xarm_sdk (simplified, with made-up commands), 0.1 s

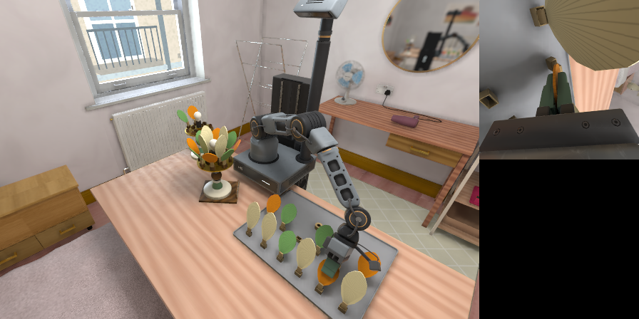R 367 538 880, 62 0 -79, 79 -1 62, 2. Base. Camera 859 657 1573, -58 -61 -54, -72 70 -1
arm.set_servo_cartesian([367.3, 538.2, 879.9, 141.8, -0.4, 89.7])
arm.set_gripper_position(18)
base.move(0.0, 0.0, 0.0)

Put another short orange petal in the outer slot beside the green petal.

arm.set_servo_cartesian([367.3, 538.4, 888.7, 141.7, -0.3, 89.6])
arm.set_gripper_position(10)
